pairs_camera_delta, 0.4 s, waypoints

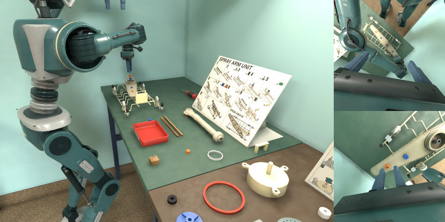R -240 -266 1370, 0 91 42, -10 41 -90, 25. L -254 -513 1049, -2 91 42, -75 -29 59, 110. Base. Camera 466, 0 -91 -42

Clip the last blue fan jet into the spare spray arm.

R: position x=+0 y=+0 z=-2 rotation rx=+0.2 ry=+0.0 rz=+0.0 | L: position x=-1 y=+1 z=-3 rotation rx=+0.2 ry=+0.0 rz=+0.0 | base forward=-66 left=-14 turn_left=-7.0
